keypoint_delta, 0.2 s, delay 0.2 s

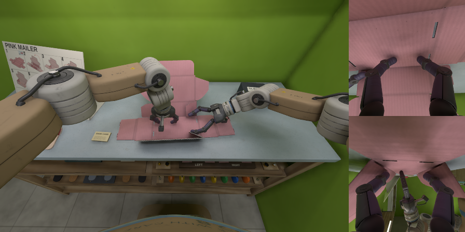R 80 501 380, -85 53 -4, 5 0 -100, 76, tips 0 -48 146, 0 45 147. L -42 513 394, 1 96 28, -100 0 2, 45, tips 0 31 146, 0 -31 147. Base. Head 0 50. Camera 532, 0 77 64, 100 0 0

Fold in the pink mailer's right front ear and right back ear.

R569495504499501517501500484t500492499i500510499 L500511500480499499516500498t500504501i500487503 B500500500
